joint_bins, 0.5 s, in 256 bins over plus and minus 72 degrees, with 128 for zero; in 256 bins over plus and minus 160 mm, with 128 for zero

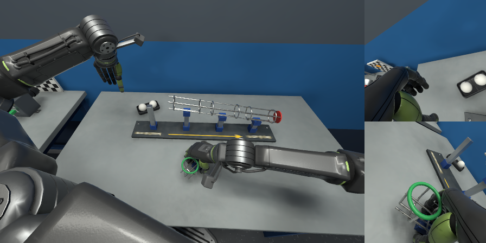R joints 78 21 -102 118 -127 48 -142, 325 80 869, -4 2 -100, 34 94 0, 42, tips 15 17 124, 21 75 126, 4 72 126, -12 73 122, -27 91 109. L joints 97 78 -81 113 62 -104 82, 428 450 1062, -6 0 -100, -58 -82 4, 51, tips 15 -14 124, 22 -79 126, 4 -80 126, -13 -79 121, -27 -82 109. Torso joints 419. Base. Camera 94 34 1386, 60 27 -75, 40 -91 0

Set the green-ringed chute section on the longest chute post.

128 128 128 128 128 128 128 67 128 132 128 128 121 128 128 121 128 128 122 128 128 128 128 128 128 128 128 128 128 128 136 128 128 128 128 128 128 128 128 128 128 128 128 128 128 128 128 128 128 128
